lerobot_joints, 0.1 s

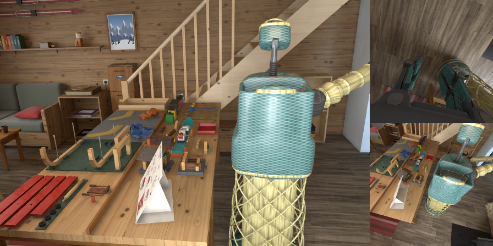R joints 122 54 37 128 89 60 -33, 562 -271 150, 1 -1 -100, -99 -16 0, 51. Torso joints 711. Base. Camera -1701 108 951, 92 22 -32, 21 -98 -4
{"j1.pos": 122.5, "j2.pos": 53.8, "j3.pos": 37.4, "j4.pos": 128.3, "j5.pos": 89.1, "j6.pos": 59.5, "j7.pos": -33.1, "grip.pos": 46, "t1.pos": 710.9, "forward.pos": 0.0, "left.pos": 0.0, "turn_left.pos": 0.0}

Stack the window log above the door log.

{"j1.pos": 122.5, "j2.pos": 53.8, "j3.pos": 37.4, "j4.pos": 128.4, "j5.pos": 89.0, "j6.pos": 59.5, "j7.pos": -33.1, "grip.pos": 46, "t1.pos": 710.9, "forward.pos": 59.4, "left.pos": 0.0, "turn_left.pos": 0.0}
